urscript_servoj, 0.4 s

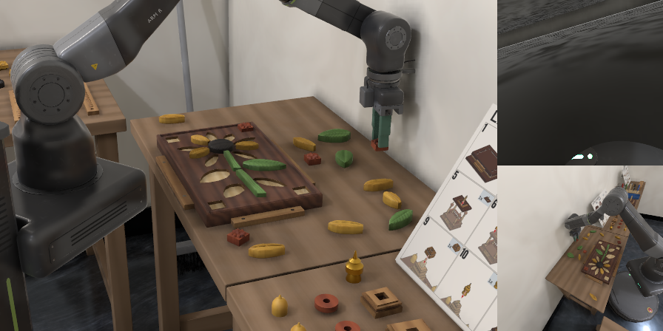R joints 39 60 57 0 61 11, 526 -464 66, 2 -2 -100, -76 -65 0, 27. Torso joints 424. Camera -822 -928 679, 78 45 -44, 50 -86 0
servoj([0.6826, 1.0526, 0.9950, -0.0037, 1.0644, 0.1855])
rq_move(192)
set_torso([0.424])

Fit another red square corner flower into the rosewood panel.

servoj([0.7431, 0.8521, 1.2835, 0.0000, 0.9800, 0.0539])
rq_move(206)
